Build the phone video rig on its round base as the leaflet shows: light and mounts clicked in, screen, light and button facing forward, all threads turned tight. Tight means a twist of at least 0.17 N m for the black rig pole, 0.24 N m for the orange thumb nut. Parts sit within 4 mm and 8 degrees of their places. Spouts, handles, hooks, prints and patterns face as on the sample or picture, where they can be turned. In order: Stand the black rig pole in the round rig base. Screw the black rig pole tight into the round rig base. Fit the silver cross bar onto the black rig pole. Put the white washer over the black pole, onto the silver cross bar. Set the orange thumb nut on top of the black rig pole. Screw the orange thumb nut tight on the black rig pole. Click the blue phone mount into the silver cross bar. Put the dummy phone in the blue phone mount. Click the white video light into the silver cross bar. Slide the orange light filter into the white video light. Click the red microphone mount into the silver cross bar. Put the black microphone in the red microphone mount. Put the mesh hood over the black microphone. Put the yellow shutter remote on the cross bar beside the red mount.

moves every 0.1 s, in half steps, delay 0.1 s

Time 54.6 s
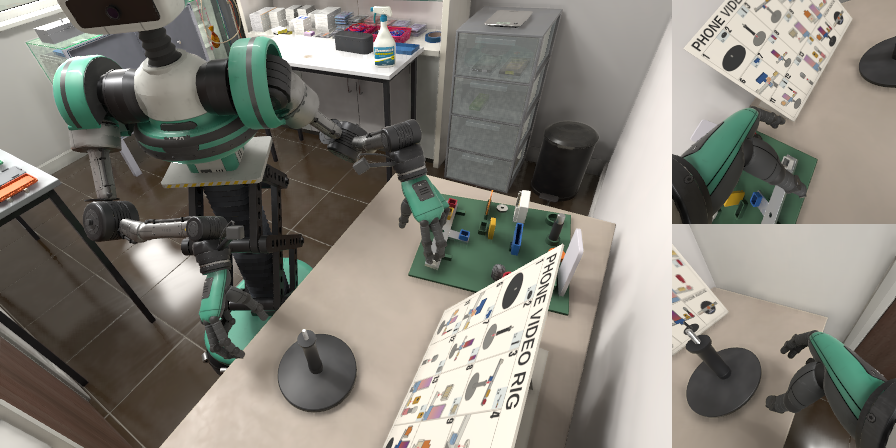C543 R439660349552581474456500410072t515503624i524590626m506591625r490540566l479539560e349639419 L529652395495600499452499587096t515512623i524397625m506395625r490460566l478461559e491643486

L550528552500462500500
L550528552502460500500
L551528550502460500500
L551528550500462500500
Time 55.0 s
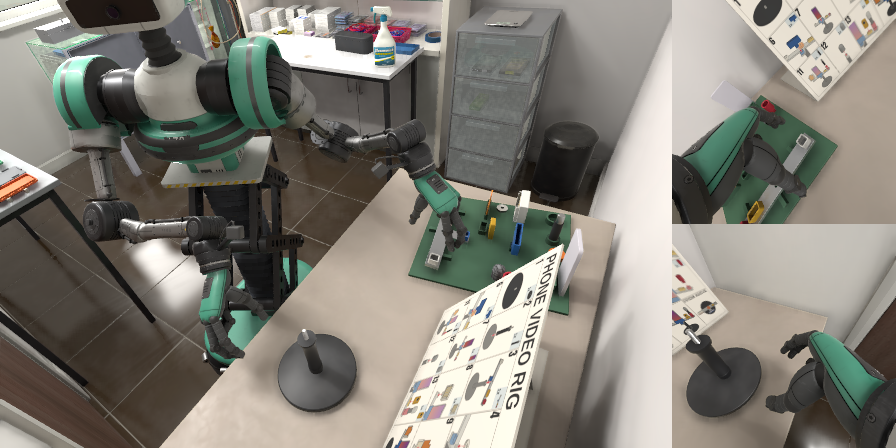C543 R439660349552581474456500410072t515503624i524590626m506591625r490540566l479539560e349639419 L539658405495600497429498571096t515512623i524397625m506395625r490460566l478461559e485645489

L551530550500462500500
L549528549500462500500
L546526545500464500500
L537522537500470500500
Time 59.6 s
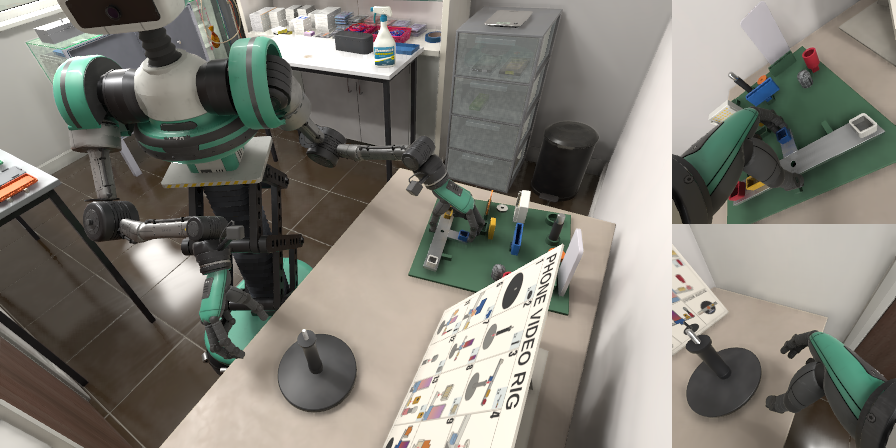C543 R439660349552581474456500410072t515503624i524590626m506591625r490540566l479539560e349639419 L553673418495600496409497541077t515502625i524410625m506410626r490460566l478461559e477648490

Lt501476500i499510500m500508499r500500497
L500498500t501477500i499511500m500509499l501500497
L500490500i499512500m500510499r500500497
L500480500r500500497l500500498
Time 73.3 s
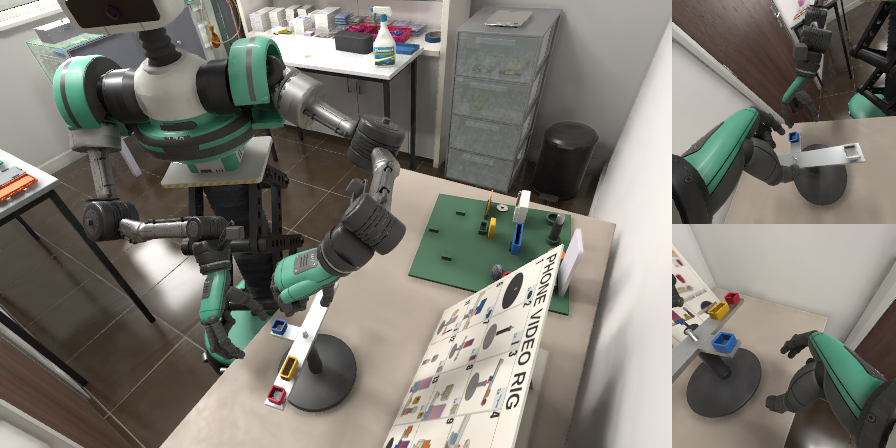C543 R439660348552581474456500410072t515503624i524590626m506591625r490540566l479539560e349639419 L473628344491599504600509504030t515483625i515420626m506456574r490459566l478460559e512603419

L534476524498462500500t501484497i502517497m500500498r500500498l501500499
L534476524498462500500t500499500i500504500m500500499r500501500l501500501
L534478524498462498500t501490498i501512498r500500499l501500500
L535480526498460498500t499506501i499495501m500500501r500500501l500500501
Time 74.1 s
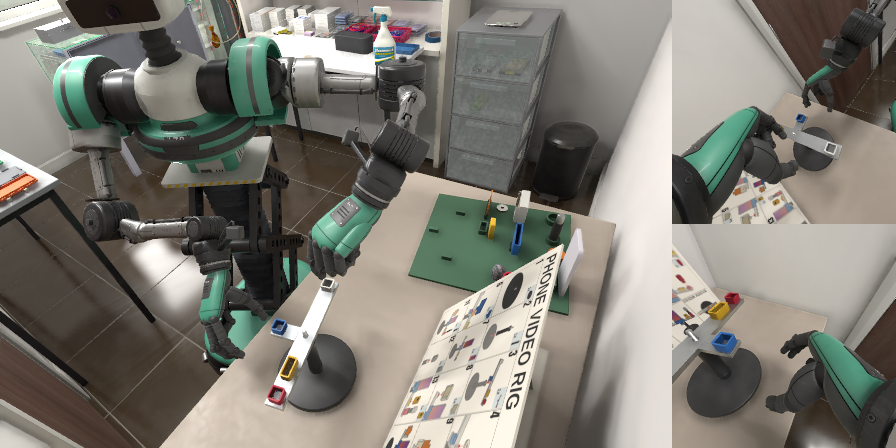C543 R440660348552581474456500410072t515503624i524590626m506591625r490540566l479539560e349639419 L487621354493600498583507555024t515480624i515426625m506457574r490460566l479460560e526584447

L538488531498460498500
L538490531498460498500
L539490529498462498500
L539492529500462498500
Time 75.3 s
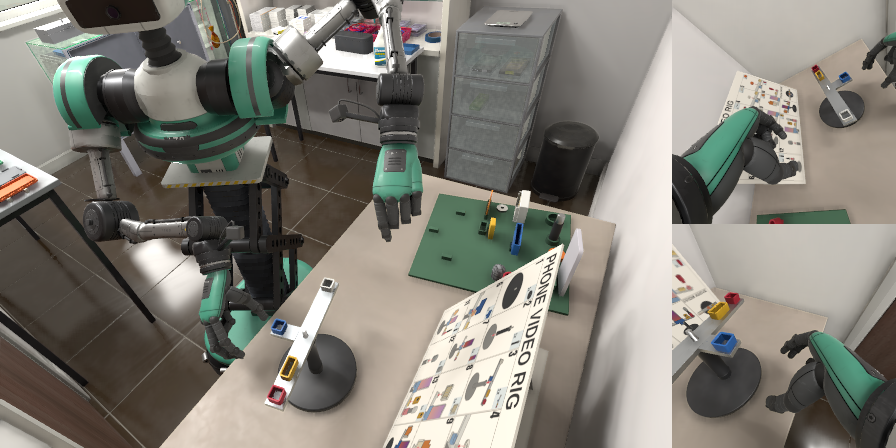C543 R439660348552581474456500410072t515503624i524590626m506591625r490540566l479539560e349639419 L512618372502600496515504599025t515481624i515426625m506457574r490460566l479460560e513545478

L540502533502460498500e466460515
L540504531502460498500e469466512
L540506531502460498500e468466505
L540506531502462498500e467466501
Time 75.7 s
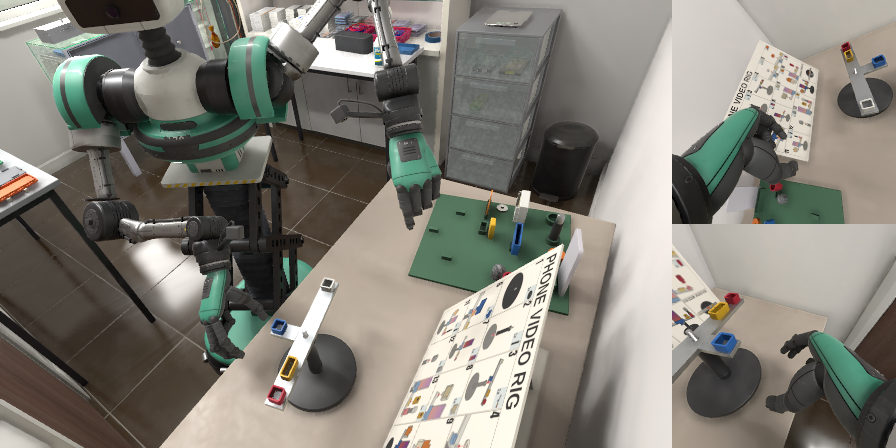C543 R439660349552581474456500410072t515503624i524590626m506591625r490540566l479539560e349639419 L520619379505600498487502599025t515481624i515426625m506457574r490460566l479460560e506538481

L540506533502462498500e467468499
L538508533502460498500e474474498
L540508533502460498500e485486503
L540510533502460498500e494498507
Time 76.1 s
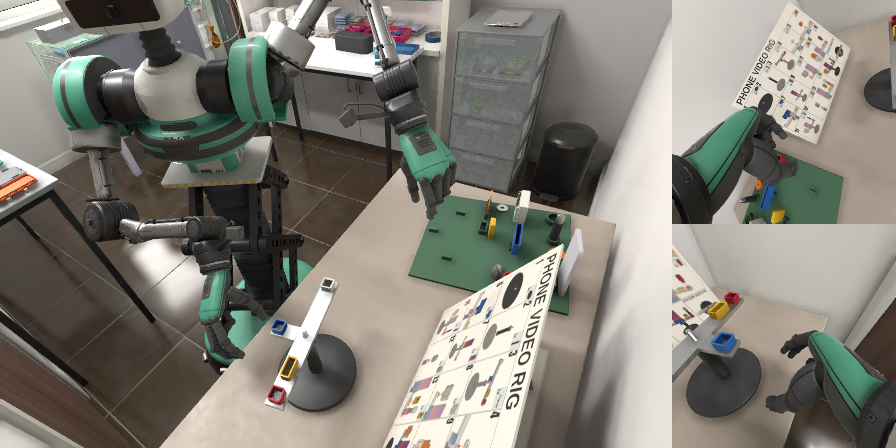C543 R439660348552581474456500410072t515503624i524590626m506591625r490540566l479539560e349639419 L528621385506600501461501592025t515481624i515426625m506457574r490460566l479460560e501533481

L542512534502460498500e500502508
L540512533500460498500e501504504
L542510534500460498500e507508508
L539512535502460498500e512516509
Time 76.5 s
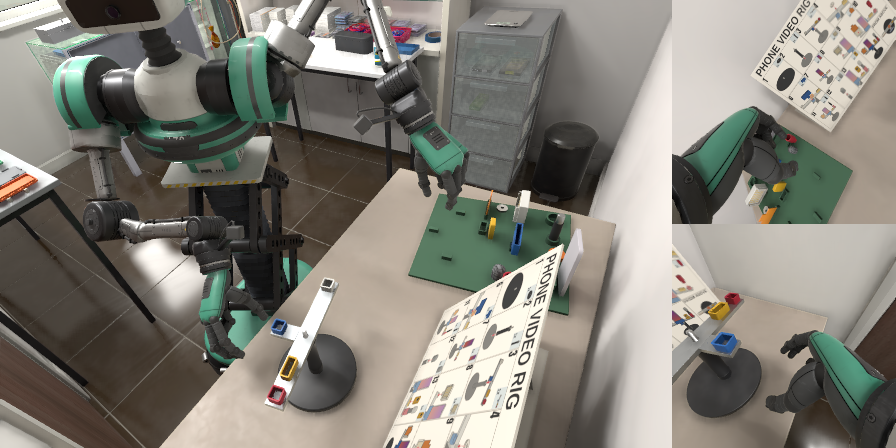C543 R439660348552581474456500410072t515503624i524590626m506591625r490540566l479539560e349639419 L537623392506600504437501577025t515481624i515426625m506457574r490460566l479460560e501534483

L542514534502460500500e516522510
L542516534502460500500e521526509
L541518536502460498500e521528509
L539518535504462499500e523528507
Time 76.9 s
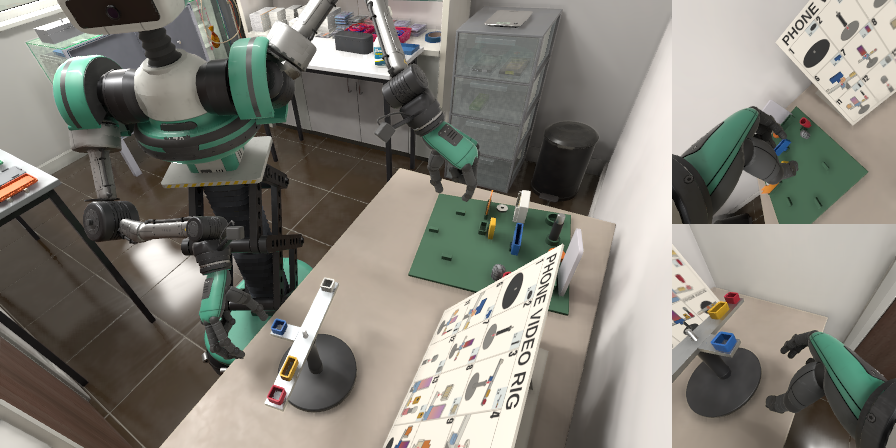C543 R439660348552581474456500410072t515503624i524590626m506591625r490540566l479539560e349639419 L545626399505600507418500557025t515481624i515426625m506457574r490460566l479460560e505539485

L539518535504462501500e523530505
L541518536502460500500e524530503
L541520536502460500500e519522496
L541520536502460498500
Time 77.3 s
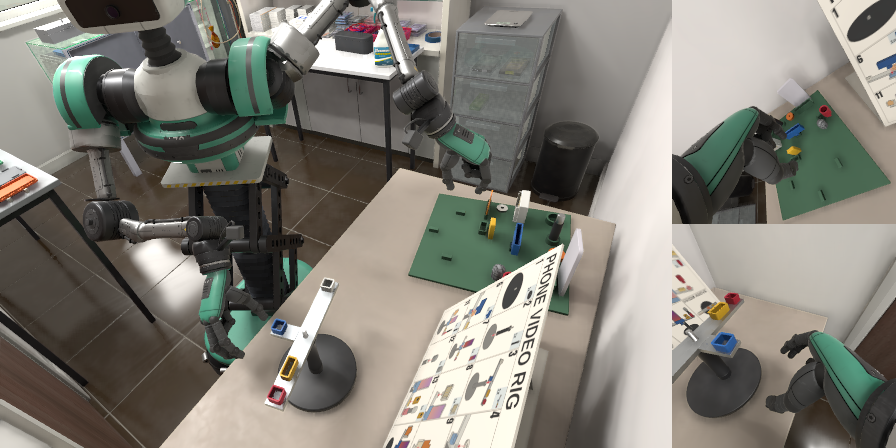C543 R439660349552581474456500410072t515503624i524590626m506591625r490540566l479539560e349639419 L553630407502600509405499532025t515481624i515426625m506457574r490460566l479460560e510545485

L539522535502460500500
L539524535502462500500
L541524536502462500500
L541524537502460500500
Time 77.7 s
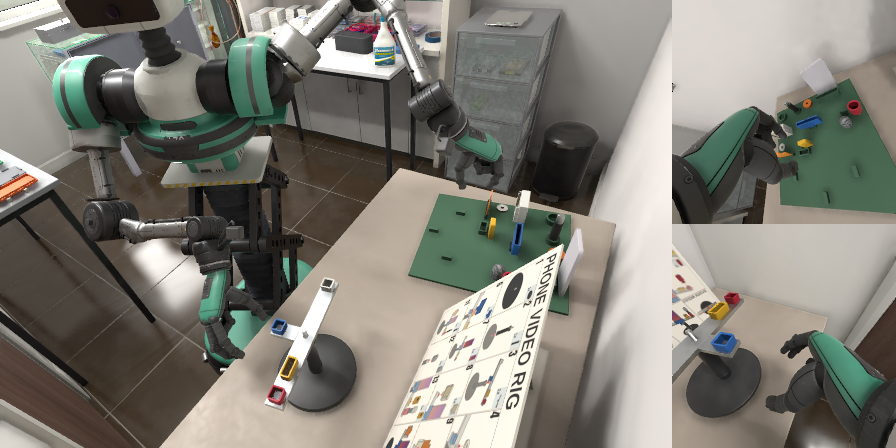C543 R439660348552581474456500410072t515503624i524590626m506591625r490540566l479539560e349639419 L562635414499599511400499505025t515481624i515426625m506457574r490460566l479460560e512546482

L541526537502460500500
L541528536502460500500
L539528535502462500500
L539530537502462500500
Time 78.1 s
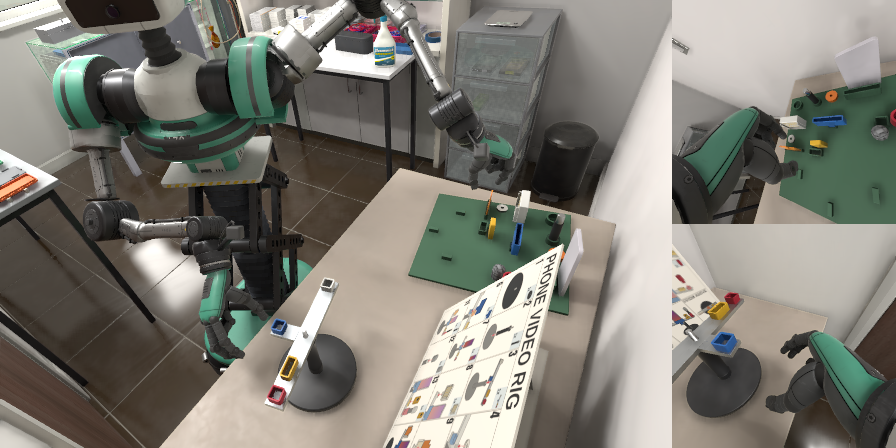C543 R439660348552581474456500410072t515503624i524590626m506591625r490540566l479539560e349639419 L570640421496599511403498477025t515481624i515426625m506457574r490460566l479460560e516549477

L539532537502462500500e517516471
L539534535502460500500e517518467
L539534535502460500500
L539536535502460498500
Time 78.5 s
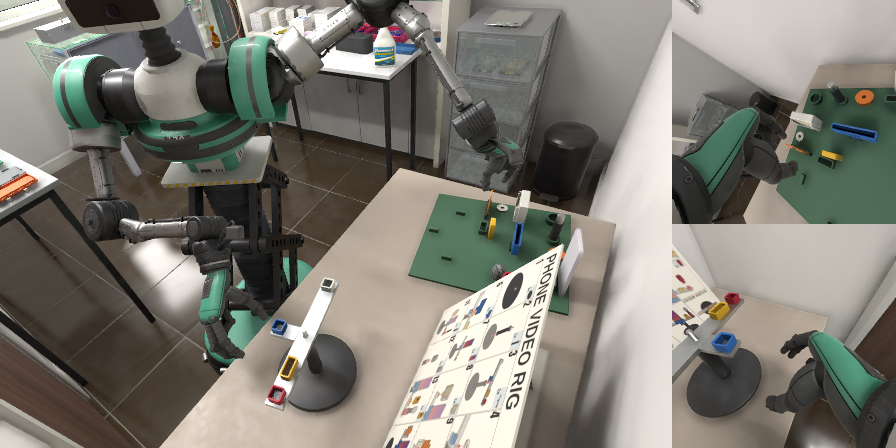C543 R439660348552581474456500410072t515503624i524590626m506591625r490540566l479539560e349639419 L578647428492599511413498451025t515481624i515426625m506457574r490460566l479460560e519554471

L538538535500462498500
L537544537500462500500
L538548535500468500500
L536562534
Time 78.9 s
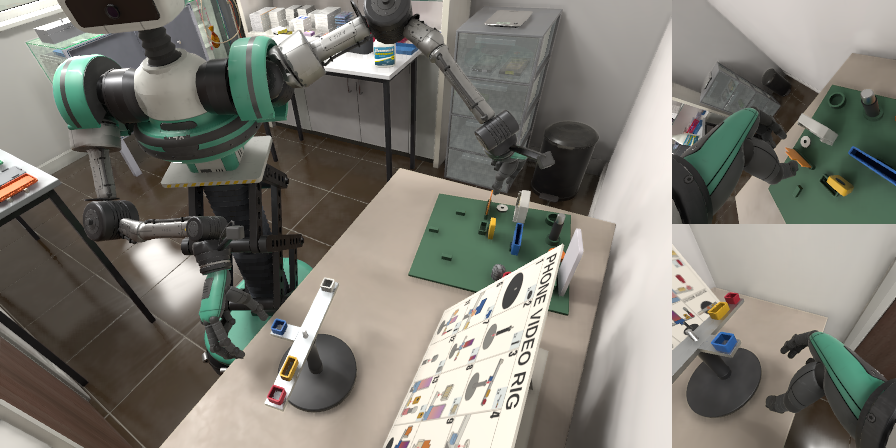C543 R439660349552581474456500410072t515503624i524590626m506591625r490540566l479539560e349639419 L586656435489599509429498430025t515481624i515426625m506457574r490460566l479460560e523562466

L532570533501502496500
L520562523501508496500
L508542512500508498500
L501520504
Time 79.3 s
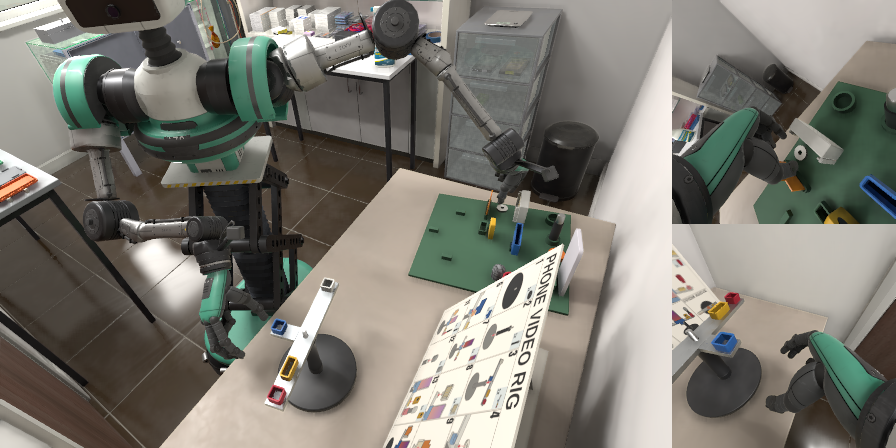C543 R440660349552581474456500410072t515503624i524590626m506591625r490540566l479539560e349639419 L590669440490599509428500431025t515481624i515426625m506457574r490460566l479460560e525568463

hold
hold
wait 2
L498512500t500496500i500502500
L498522500t501488498i501510498m500500499r500500498l500500499
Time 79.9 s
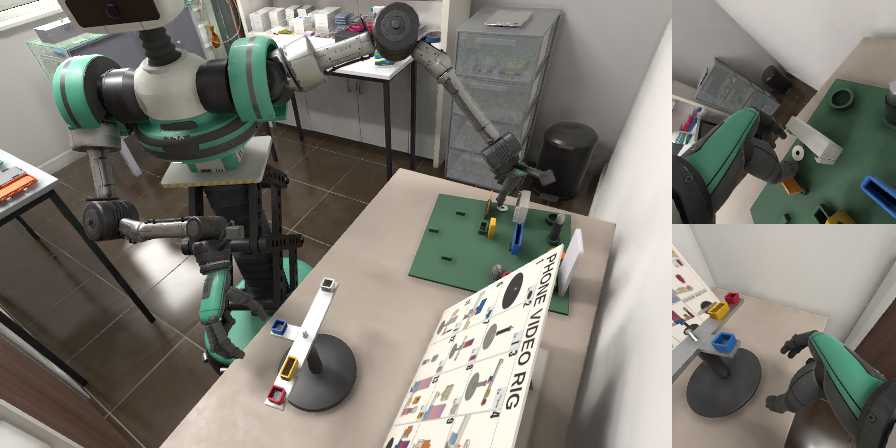C543 R439660348552581474456500410072t515503624i524590626m506591625r490540566l479539560e349639419 L591669441491599509427500432025t515480624i515426625m506457574r490460566l479460560e525569463

L498530502t500496500i500502500m500500501r499500500l500501500
L500530502t500502500m500500501
L498528502i499496501m500500501r500500501
L498524502
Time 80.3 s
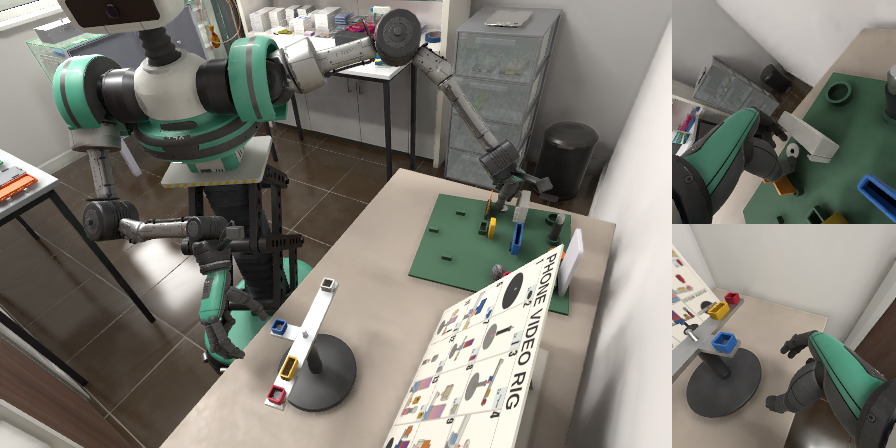C543 R439660348552581474456500410072t515503624i524590626m506591625r490540566l479539560e349639419 L590676441491599509427500432019t515476624i516429625m506457575r490460566l479461560e526572461

L498514502500502498500
hold
hold
hold
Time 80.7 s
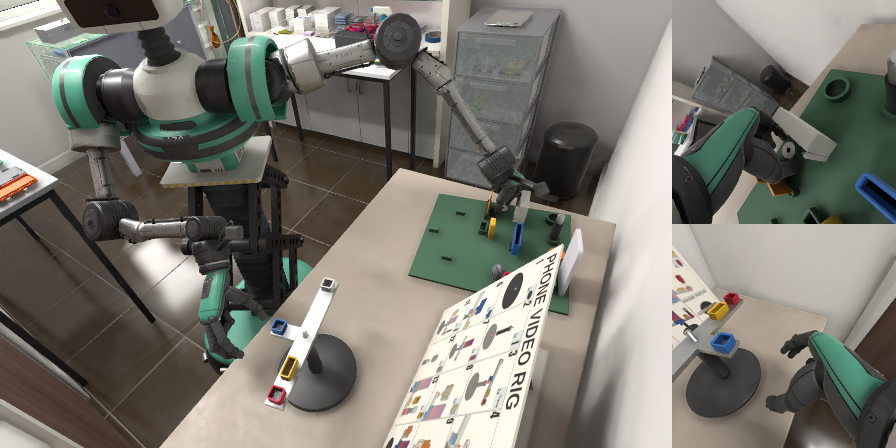C543 R439660349552581474456500410072t515503624i524590626m506591625r490540566l479539560e349639419 L590677441492599509427501432020t515478624i515428625m506457575r490460566l479461560e526573460

Lt500496500i500504500
hold
Li500505500
Lt500495500i500506500
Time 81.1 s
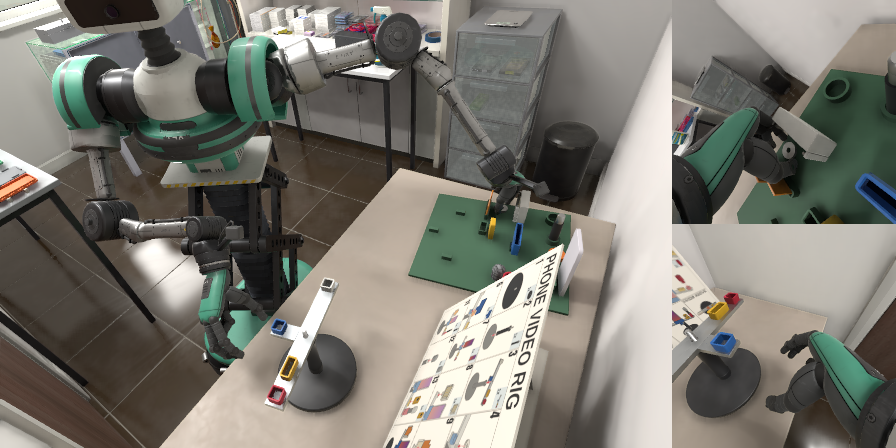C543 R439660348552581474456500410072t515503624i524590626m506591625r490540566l479539560e349639419 L590677441492599509426500432020t515478624i515429626m506457575r490460566l479461560e526573460

hold
Lt500494500i500507500
L498510502i500508499
Lt500493499i501509499
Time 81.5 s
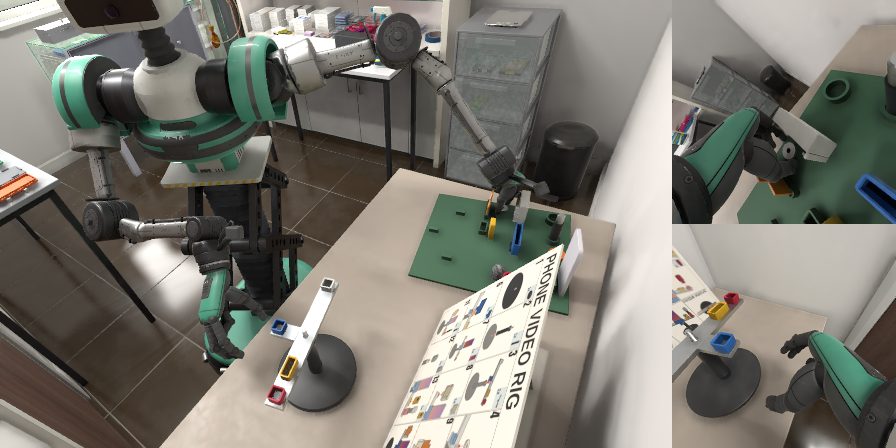C543 R439660348552581474456500410072t515503624i524590626m506591625r490540566l479539560e349639419 L590677441492599510426501432017t515476625i515431626m506457574r490460566l479461560e526573460

Lt500494500i501510499
hold
Lt500499499i500504499
Lt501494498i501508498m500500499r500500499l500499499
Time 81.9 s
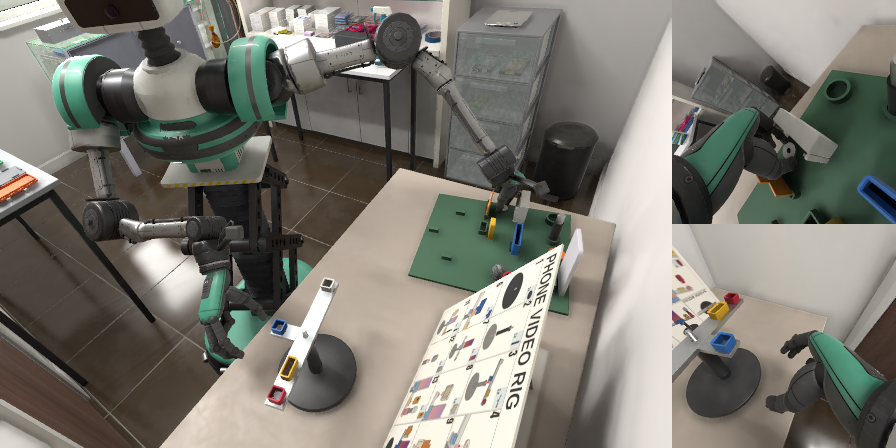C543 R439660349552581474456500410072t515503624i524590626m506591625r490540566l479539560e349639419 L590677441492599510427501432012t515473625i515436627m506457575r490460566l479461560e526572461

Lt501492498i502510497m500500497r500500497l501500497
L496510499500500502500l501500497
L495506497t501492498m500500497r500500497l501499497
L497500497m500500497r500500497l501500497
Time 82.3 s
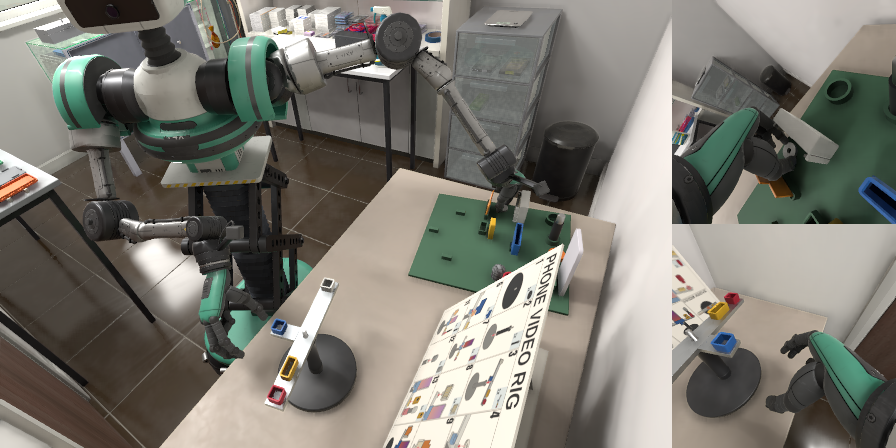C543 R439660349552581474456500410072t515503624i524590626m506591625r490540566l479539560e349639419 L590677442492599510427501432011t515472624i516437626m506457572r490460563l479461557e526572461

L497492497
L498486498m500500497r500500497l500500498
L500478498m500500497l500499498
L500468500m500500497r500499498
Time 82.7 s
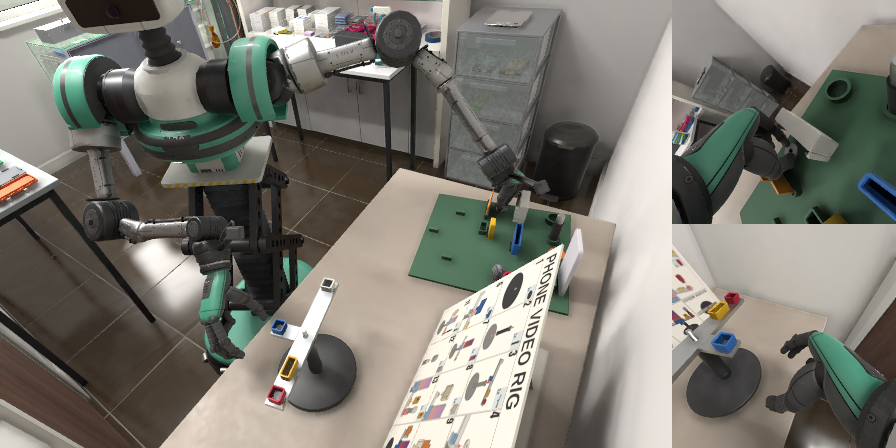C543 R439660348552581474456500410072t515503624i524590626m506591625r490540566l479539560e349639419 L590675441491599510427500432004t516468623i517443624m506456568r490460560l479461554e526571461

L500464500m500500497l500499499
L500464500m500499498l500499499
L500474500m500499498r499499499
L500486500
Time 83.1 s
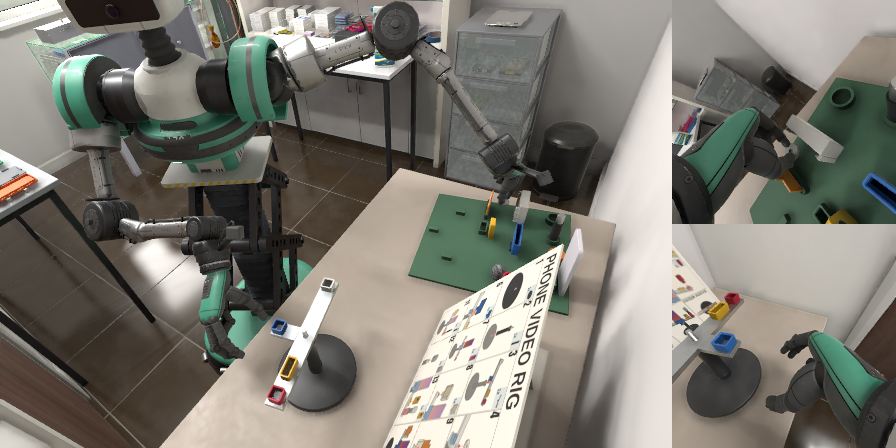C543 R439660348552581474456500410072t515503624i524590626m506591625r490540566l479539560e349639419 L590668441492599509426500432004t516468623i517443624m506456565r490459559l479459553e525567464

Lr500499499
Lr500499499
hold
L498494500498502500500t500498500
L497486495494506499500t500499500i500501500m500500501r500500501
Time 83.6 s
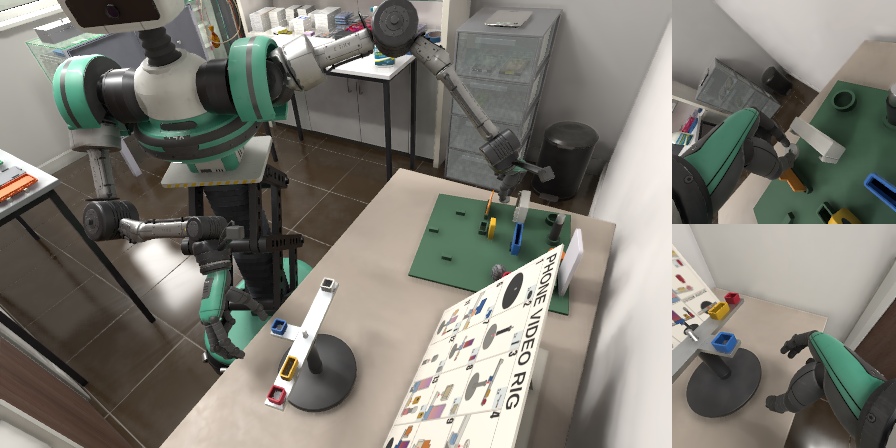C543 R439660348552581474456500410072t515503624i524590626m506591625r490540566l479539560e349639419 L590667441491599509426500432004t516468623i517443624m507455564r490458557l479459552e525566464

L494474489489512496500m500501502l500500501
L492460482483518494500t500499500r500500502
L489446477477522495500t500501500m500500502l500501502
L487440475475526495500i499500500m500500502
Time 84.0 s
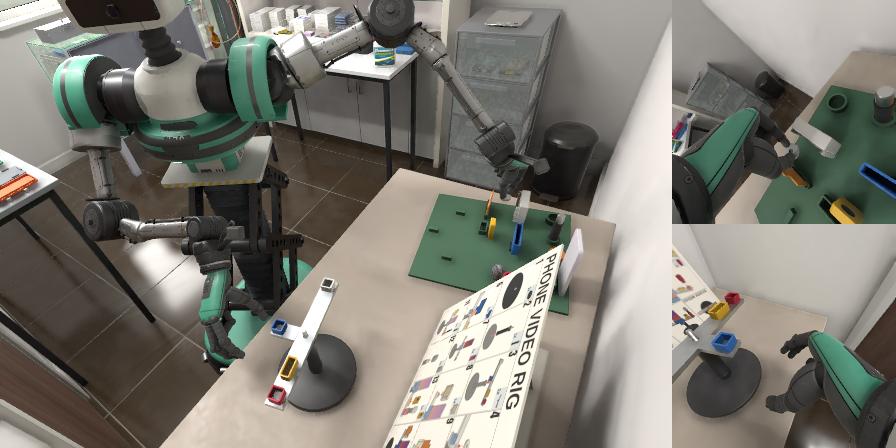C543 R440660348552581474456500410072t515503624i524590626m506591625r490540566l479539560e349639419 L589661438495600501420496440003t515468623i517443625m507456566r490458559l478459553e521558470

L484436472472528496500t500499500i500501500r500501501
L482434468472528498500i500501500l501500501
L483432466472528498500t500500501i500499501m500500507r500501506l501501505
L481432465473530500500t500498501i500502501r500501506
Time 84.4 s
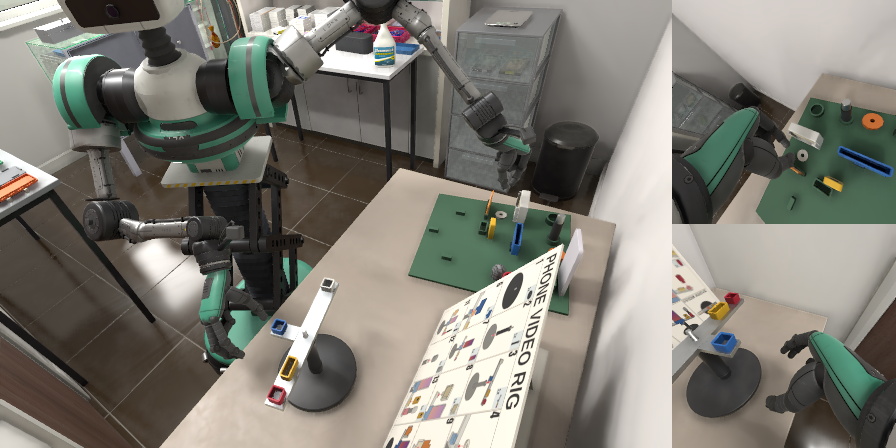C543 R439660348552581474456500410072t515503624i524590626m506591625r490540566l479539560e349639419 L586648431495598483410488457002t516467623i516444625m507456568r490459560l479460555e515550481

L477430462473530502500t500497501
L472426457474530505500t499495500i500505500
L469426454476530505500t499495500i500505500
L478450469483520504500t500495500
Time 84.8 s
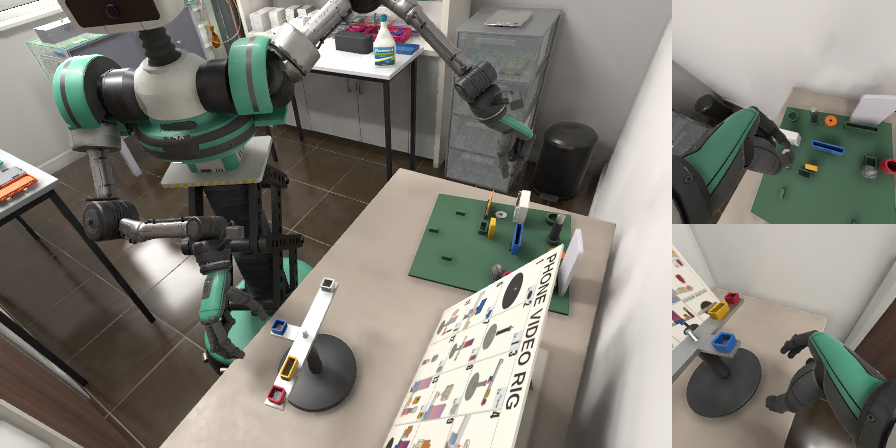C543 R439660349552581474456500410072t515503624i524590626m506591625r490540566l479539560e349639419 L580634422488594467404481480000t515464624i516446626m507456574r490460566l479461559e509548492

L491478486t500495500
hold
L500502500500502500500t501496498i501505498m500500499r500500499l500500499
Lt501496498m500500497r500500498l500500498
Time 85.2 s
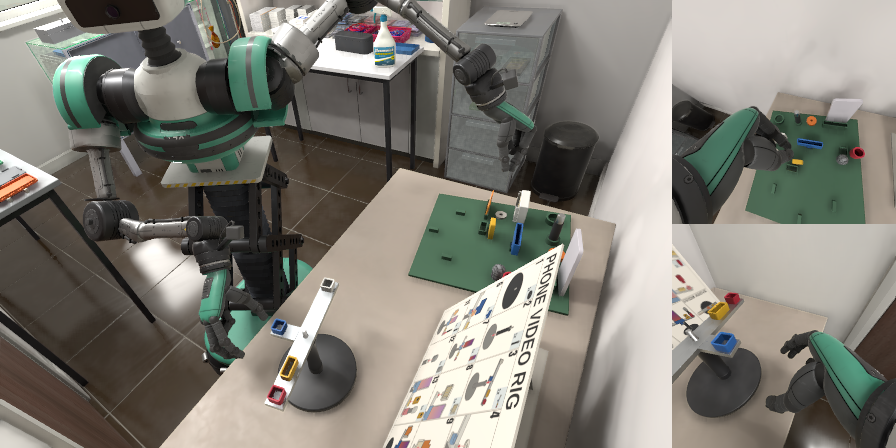C543 R439660348552581474456500410072t515503624i524590626m506591625r490540566l479539560e349639419 L578629419485591462403479487000t515460625i516448626m507456574r490460566l479461559e508549494

L500500500500500500500r500500497
L500498500m500500497l500499498
Lt500496499m500500498r500500498
L500502502502504500500t500499500i500501500r500499499
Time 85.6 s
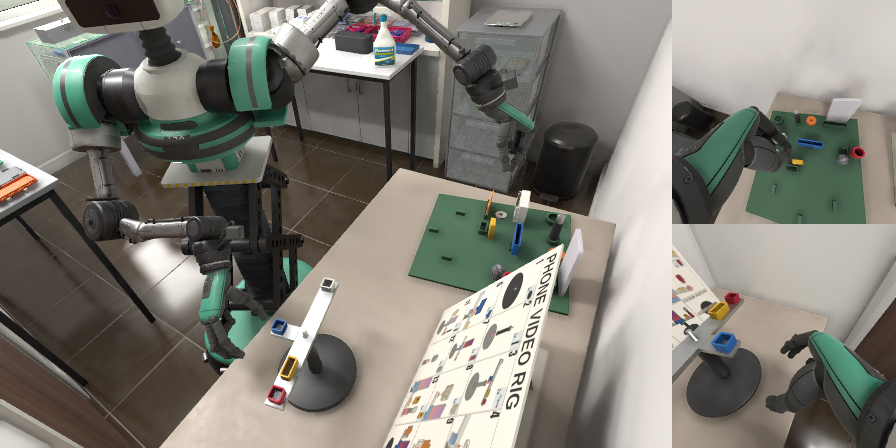C543 R439660349552581474456500410072t515503624i524590626m506591625r490540566l479539560e349639419 L578629419485591463403479488000t515460624i517449625m507456571r490460563l479460557e508549494

L502506502502510498500t500508500i499491501m500500501r500500501l500500501
L503510503504520499500t500516500i498481500m500500504r500500502l500500502
L505514505509528498500t500518500i498480500
L505518507511534496500r500500502
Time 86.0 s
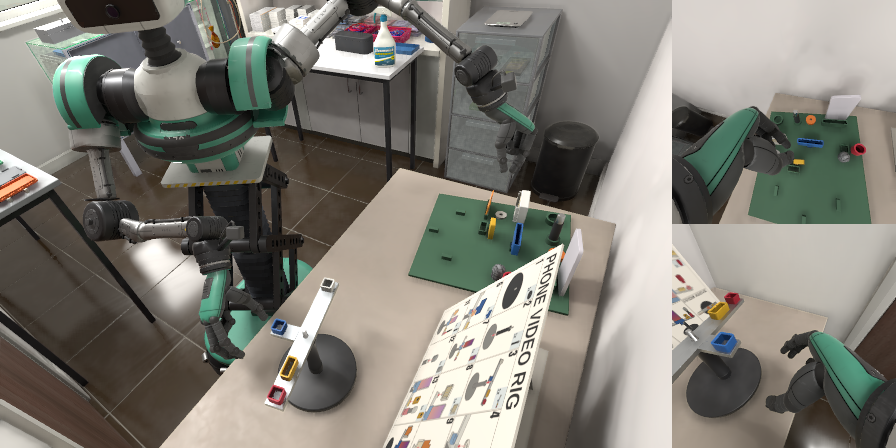C543 R439660348552581474456500410072t515503624i524590626m506591625r490540566l479539560e349639419 L578631419482592466402479497009t515471624i515437626m507456573r490460564l478460558e510552495

L507522508511536496500i500494500r500500502l500500501
L507520508511538496500
L507520508511538494500
L507520508512538492500l501501501
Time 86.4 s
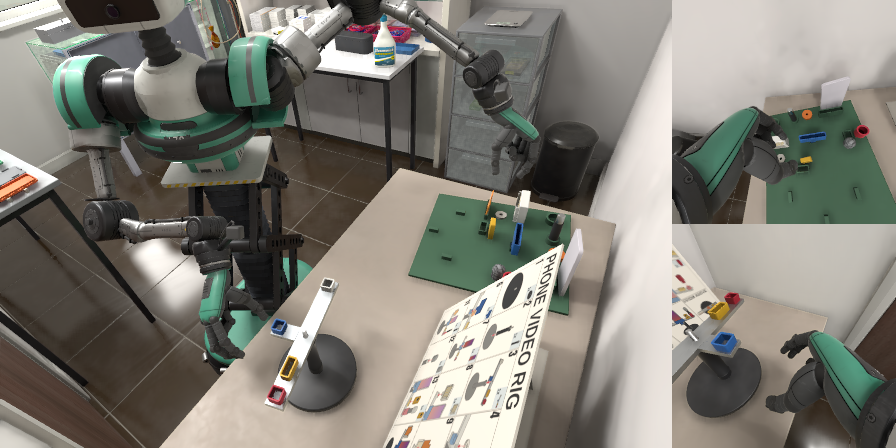C543 R439660348552581474456500410072t515503624i524590626m506591625r490540566l479539560e349639419 L580635421477595479404481520023t515480624i515427626m507456574r490460566l478460559e512558496

L505520507510538492500
L504520509510538492500
L504520509510538492500
L506522510510538492500
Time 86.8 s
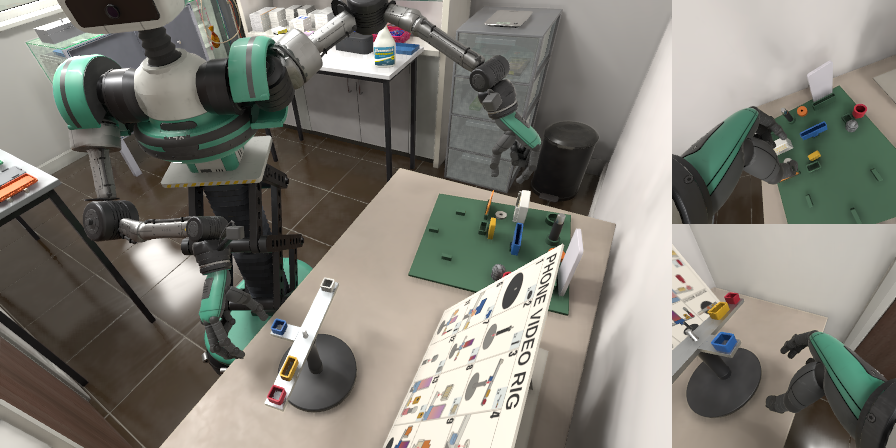C543 R439660348552581474456500410072t515503624i524590626m506591625r490540566l479539560e349639419 L581639423478597492412484544024t515480624i515427626m507456574r490460566l479461560e514564497

L504520509508538491500
L504520511508538490500
L504520511506538489500
L504520511506538489500
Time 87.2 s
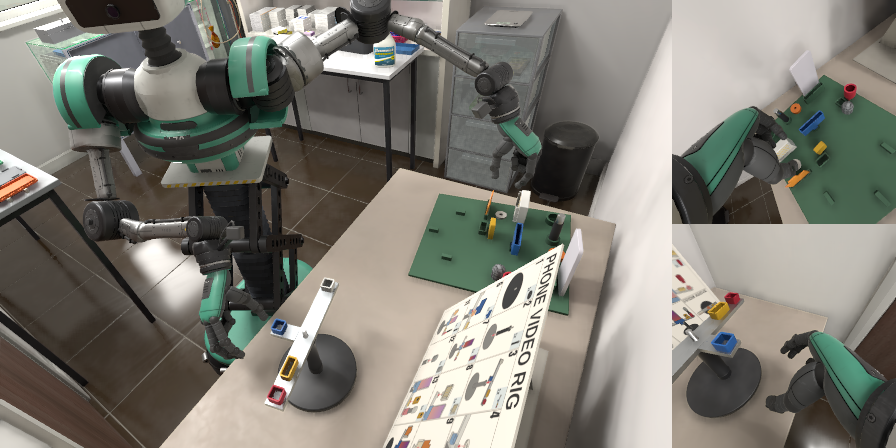C543 R439660348552581474456500410072t515503624i524590626m506591625r490540566l479539560e349639419 L582644425484599503426486566024t515480624i515427626m507456574r490460566l479461560e515569498

L504520509506538489500
L504522509505538487500
L504522509505538487500
L502522511505538487500
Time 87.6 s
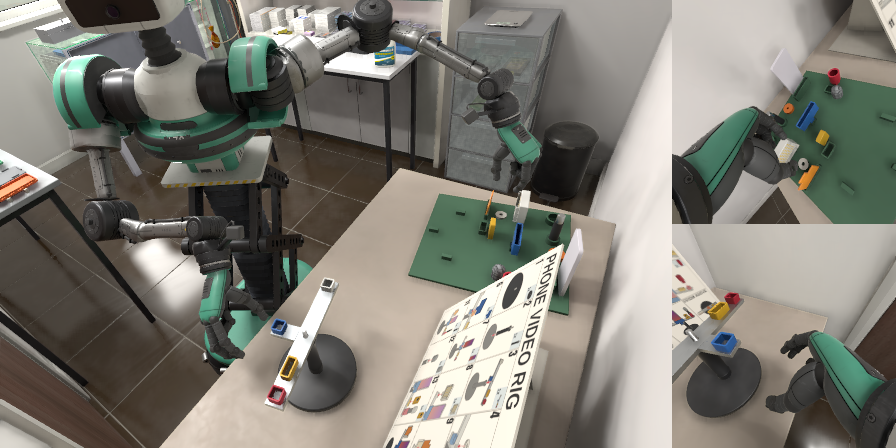C543 R439660348552581474456500410072t515503624i524590626m506591625r490540566l479539560e349639419 L583648428494599509445489583024t515480624i515427626m507456574r490460566l479461560e515575499

L502520511503538488500
L504522511501538488500
L504522511501538488500
L502522511501538486500
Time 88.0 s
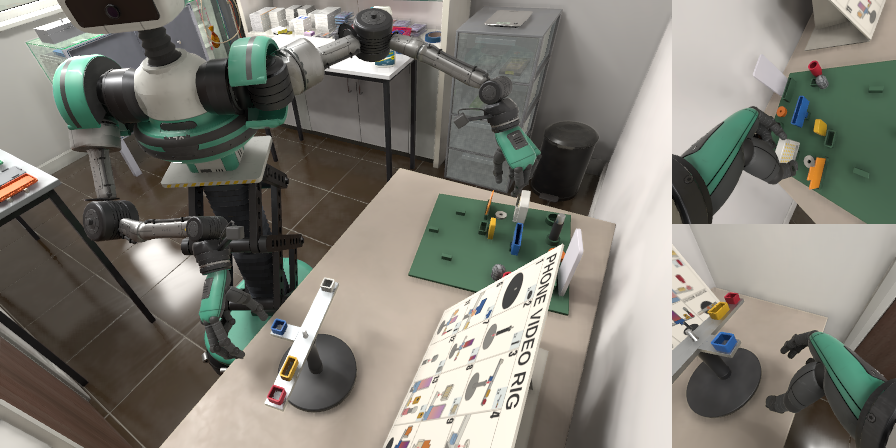C543 R439660349552581474456500410072t515503624i524590626m506591625r490540566l479539560e349639419 L584653430505599511468492594024t515480624i515427626m507456574r490460566l479461560e515582500

L502522511501538486500
L502522511499538487500
L502524511499538487500
L502524511497538487500
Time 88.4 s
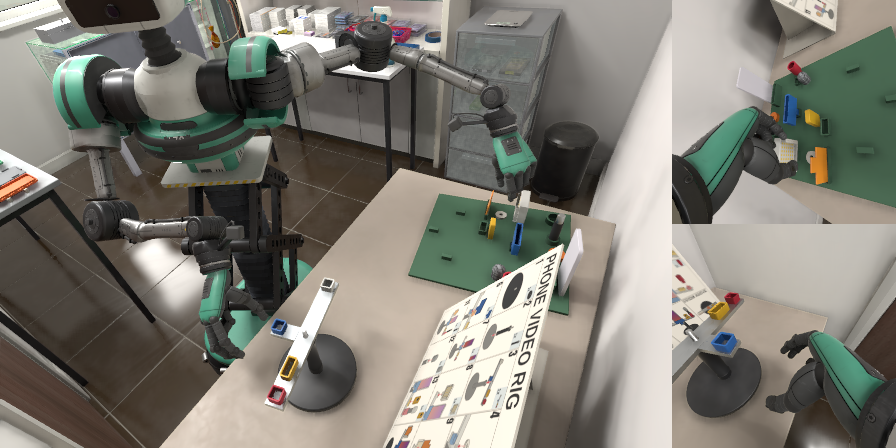C543 R439660348552581474456500410072t515503624i524590626m506591625r490540566l479539560e349639419 L585657431517598507494494600024t515480624i515427626m507456574r490460566l479461560e514589502

L502524511497538487500
L500524508494538489500
L500526508494538489500
L502526509494536489500
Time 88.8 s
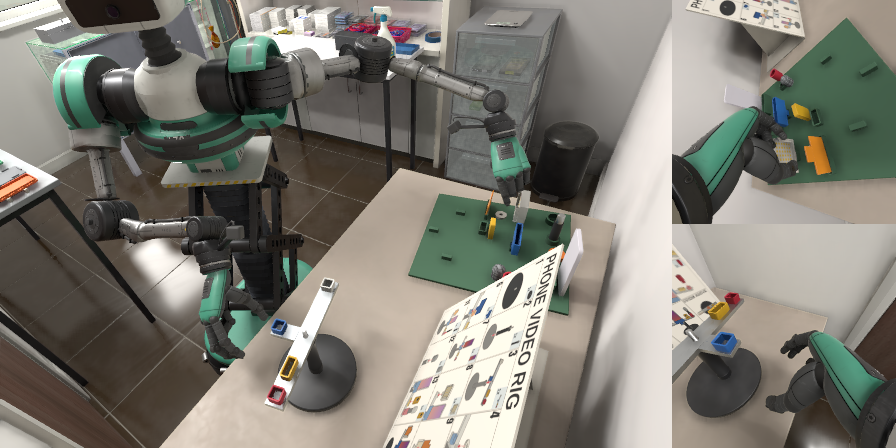C543 R439660349552581474456500410072t515503624i524590626m506591625r490540566l479539560e349639419 L586662433526596498520497598024t515480624i515427626m507456574r490460566l479461560e514597501

L503524507494536489500
L501524506492536490500
L499522504492536490500
L499518504493528492500
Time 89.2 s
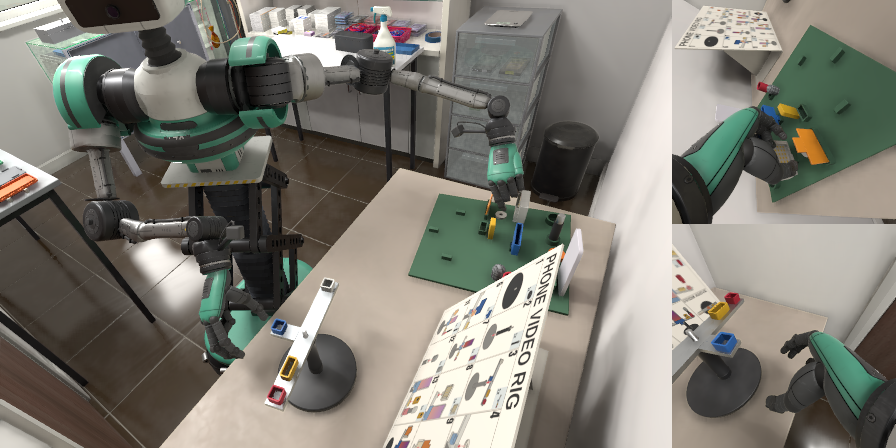C543 R439660348552581474456500410072t515503624i524590626m506591625r490540566l479539560e349639419 L587667434531594485544500590024t515480624i515427626m507456574r490460566l479461560e514604498

L500512502497520495500
L500508502498510498500
hold
hold
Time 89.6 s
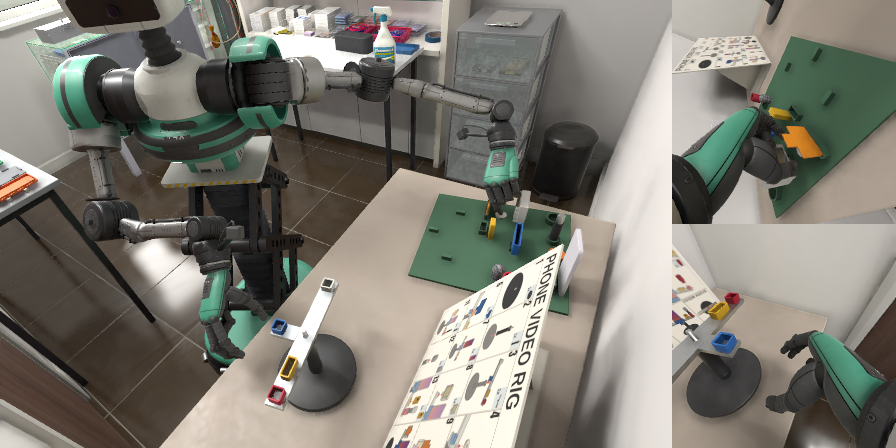C543 R439660348552581474456500410072t515503624i524590626m506591625r490540566l479539560e349639419 L587669434532592479555500584024t515480624i515427626m507456574r490460566l479461560e514606496

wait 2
L500510500
L500520500502502502500
L500526500
L500524500
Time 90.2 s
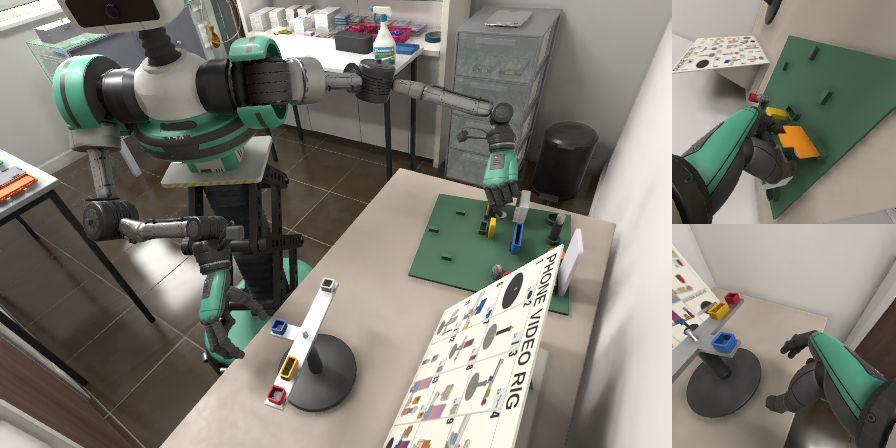C543 R439660349552581474456500410072t515503624i524590626m506591625r490540566l479539560e349639419 L587672434531593479555500583024t515480624i515427626m507456574r490460566l479461560e515607494

L500524502
L500520500
L500512500
L500506500
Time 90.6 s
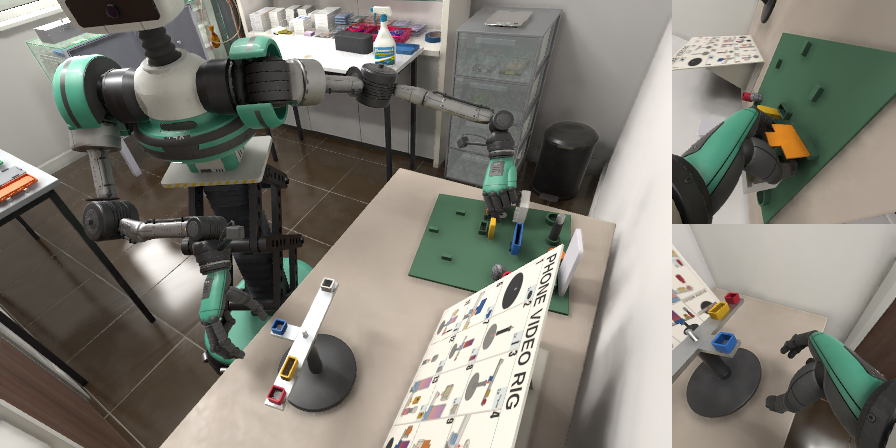C543 R439660349552581474456500410072t515503624i524590626m506591625r490540566l479539560e349639419 L587676434531593479555500583024t515480624i515427626m507456574r490460566l479461560e515609493

Li500499500
hold
Lt501499500
hold
Lt501497500i500502500
Lt501495500i500505500
hold
Li500506500
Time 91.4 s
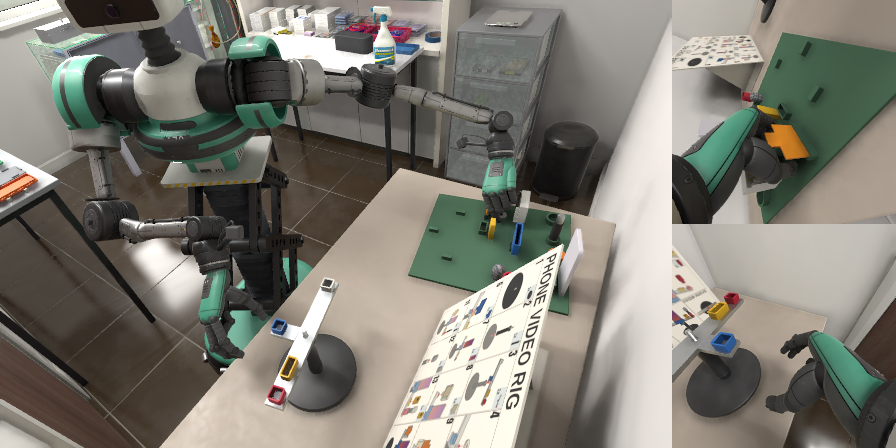C543 R439660349552581474456500410072t515503624i524590626m506591625r490540566l479539560e349639419 L587676434531593479556500583022t514479625i515428626m507456574r490460566l479461560e515609493

Lt501494500i501507500
hold
Lt501495500i501508500
Lt501495500i501509499
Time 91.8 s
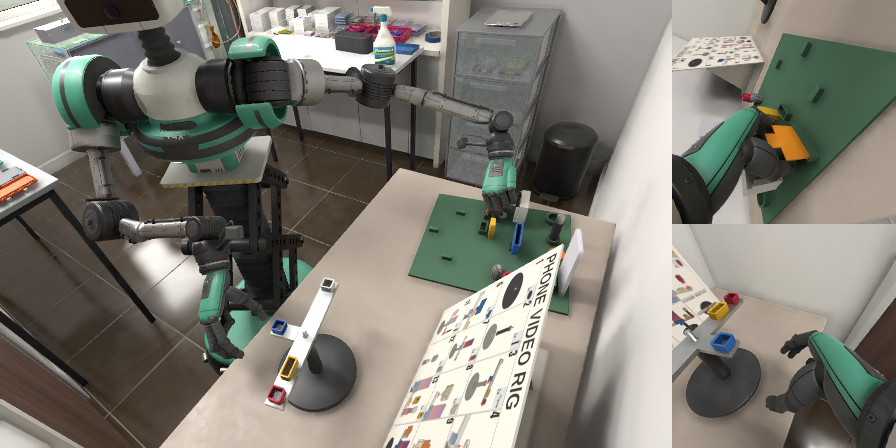C543 R439660348552581474456500410072t515503624i524590626m506591625r490540566l479539560e349639419 L586676433531593478556501583016t515474625i515431626m507456574r490460566l479461560e515609493

Lt500495500i501510499
Lt500495500i501511499
Lt500498500i501506499
Lt500497499i501507498m500500499r500500499l500500499
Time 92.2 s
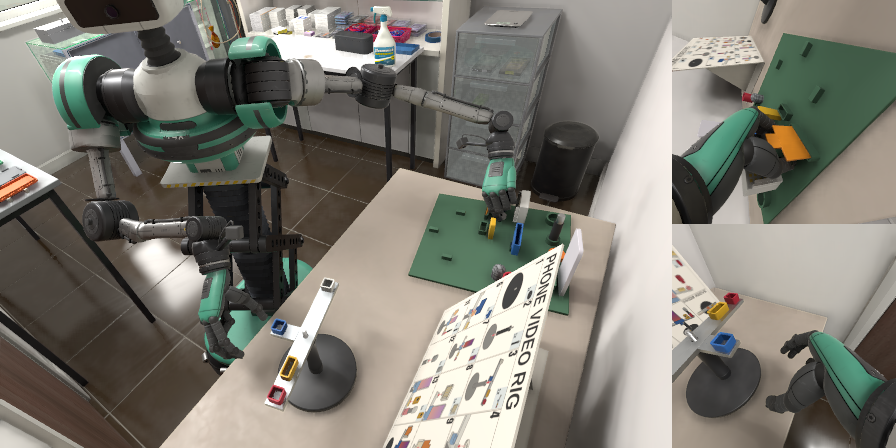C543 R439660349552581474456500410072t515503624i524590626m506591625r490540566l479539560e349639419 L586676434531593478556501583012t515472625i515435627m507456574r490460566l479461560e515609493

Lm500500498r500500498l500500498
Lt501497499m500500497r500500497
Ll500499498
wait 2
L503498503
